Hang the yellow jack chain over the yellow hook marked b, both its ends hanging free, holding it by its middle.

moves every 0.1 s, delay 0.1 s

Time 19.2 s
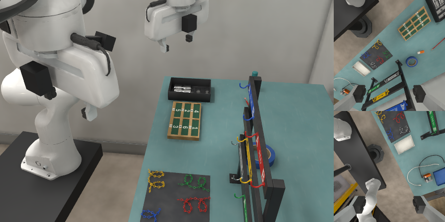C536 R462573357499600503581502442080e386566278 L508593456501600500573500568080e417575523

hold
L499503500500497500500
L497508499499492500496
L494515498498485499500
L492521498497479499494
L489525498496474499500
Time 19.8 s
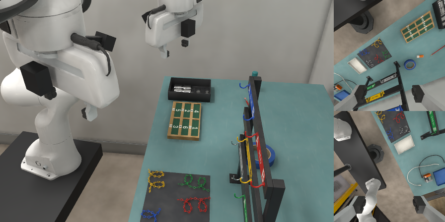C536 R462573357499600503581502442080e386566278 L507598455502600498560500580074e414575524

L489528498495472499497
L488529498495471499500
L488529497495470499497e479506508
L488529497494471500500
L489529498494471500497
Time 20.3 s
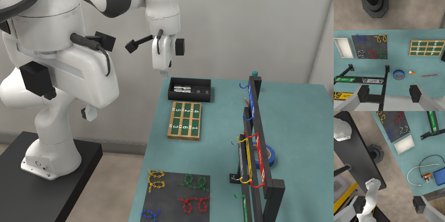C536 R462573357499600504581503442080e386566278 L500614453506599492508508599068e403577528

L488529497494471500500
L488529497494471501500
L488529498493471502500
L488529497493471502495
L488529497493472502500
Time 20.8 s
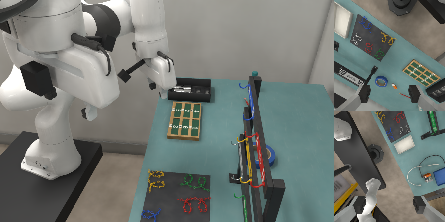C536 R462573357499600503581503442080e386566278 L494630452510598485453518586060e391578528

L489529497493472502497e483502497
L489529497492471503500
L488529498492472504497
L488530497492472504500
L488529497492472504500
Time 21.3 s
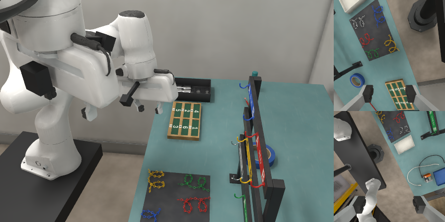C536 R462573357499600503581503442080e386566278 L488647450515597478413523544054e381577525

L489528497492473504500
L489528498492474505496
L491524498493478504500
L493518499494483503500
L495512499496489502500
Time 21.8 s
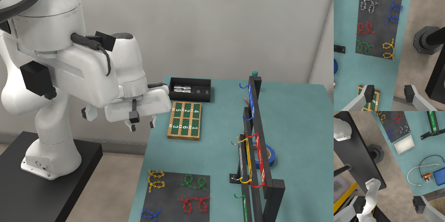C536 R462573357499600503581503442080e386566278 L482661449519594473402518494050e376574518

L497506499498495501500
L499502500
hold
hold
hold
hold
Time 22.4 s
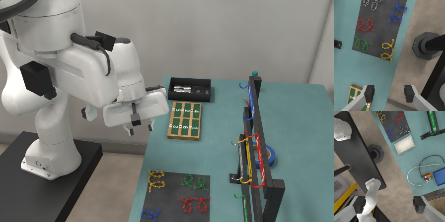C536 R462573357499600503581502442080e386566278 L481664449520594472402516486050e376573516

L501507496500500502474
L503516491500500503500
L505527486500500504500
L506534483499500506500
L507538480499501507500
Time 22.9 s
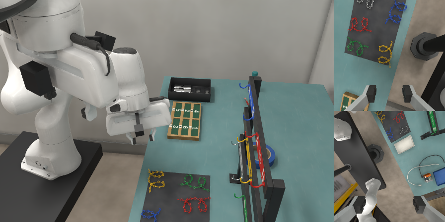C536 R462573357500600503581502442080e386566278 L482673444514595471401510486034e387568512

L507538481499501506500
L506532484499500505500
L505524489500500503500
L502513493500500501500
L501505497
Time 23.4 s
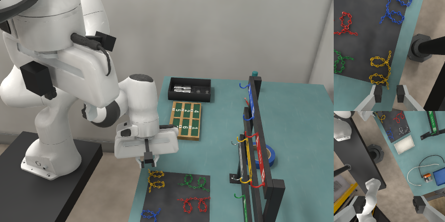C536 R462573357500600503581502442080e386566278 L485690436504595470401500487024e415562497

L500502499
L500501499500500500500
hold
hold
hold
L500507498500500500492
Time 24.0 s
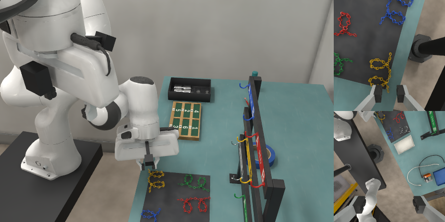C536 R462573357499600503581502442080e386566278 L486690435504595470401500487024e418562495

L500516496
L500521495500499501500
L500520497
L501516499
L500511499
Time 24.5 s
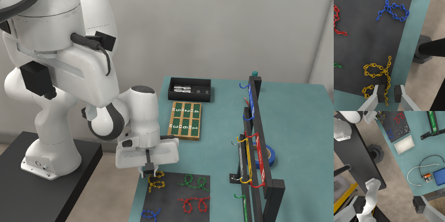C536 R462573357500600503581502442080e386566278 L486699434503595470401499486016e427564489

R500500500 L500505499
L499502500
hold
hold
L500501500
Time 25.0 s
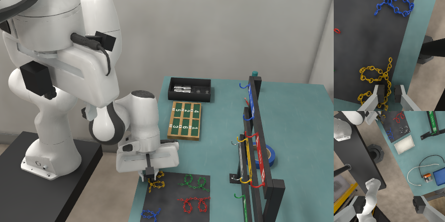C536 R462573357499600503581502442080e386566278 L486701433504595470401500486016e431565488

L500501500500500500484
hold
hold
hold
hold
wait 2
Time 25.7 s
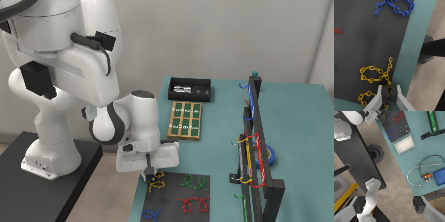C536 R462573357499600503581502442080e386566278 L486701433504595470401500486005e431565488

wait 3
Le501501503
Le503502507
L499501500500500500500e504504511
Le504504513
Le504505513
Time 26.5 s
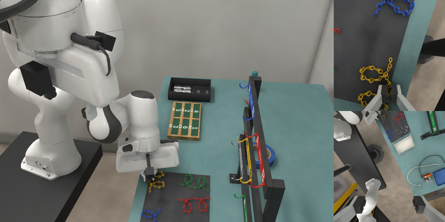C536 R462573357499600503581502442080e386566278 L486701433504595471401500486005e432565490

Le505505514
Le505506514
Le505506514
Le505507516
Le505508517
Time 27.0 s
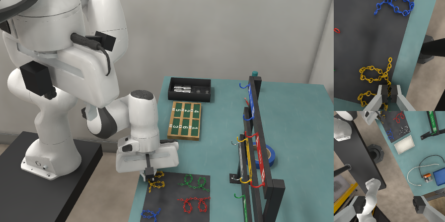C536 R462573357499600504581502442080e386566278 L486701433504595470401500486005e434568497

Le505509519
Le505511521
Le505512523
L500498499e501511523
L500494500e495507519
